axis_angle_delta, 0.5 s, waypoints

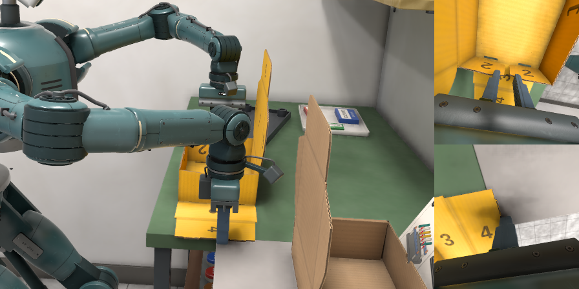R 491 -271 812, 1 0 -100, 2 -100 0, 0. L 475 138 876, 1 -1 -100, -100 1 -1, 25. Base. Camera 486 -1195 1293, -1 95 -32, 100 3 5

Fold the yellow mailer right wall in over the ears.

right position: 0.1 1.1 3.2; rotation: 0.96 0.28 -0.03 0.4
left position: 0.3 0.1 -1.6; rotation: 0.47 0.88 0.10 0.7; gripper: 2.9
base: 0.0 0.0 0.0
